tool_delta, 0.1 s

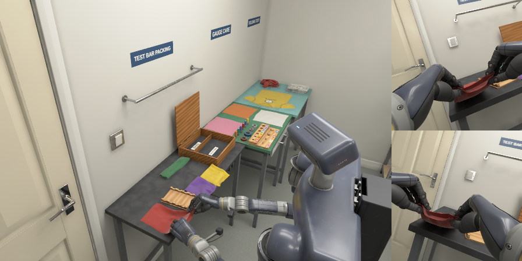R -9 949 948, -78 62 -9, -61 -71 36, 0, tips 15 37 125, 21 50 126, 4 48 125, -12 47 122, -28 49 109. L -61 949 863, -31 62 72, 61 71 -35, 0, tips 15 -38 125, 24 -49 125, 4 -48 126, -13 -47 122, -27 -49 110. Base. Camera 1831, 1 48 88, 100 -1 0

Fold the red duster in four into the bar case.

R507513486507500504500t502524490i499486494m500495497r500500500l500501500 L507487486492500496500t502476490i495511495m501507496r500500500l500500500 B500500500
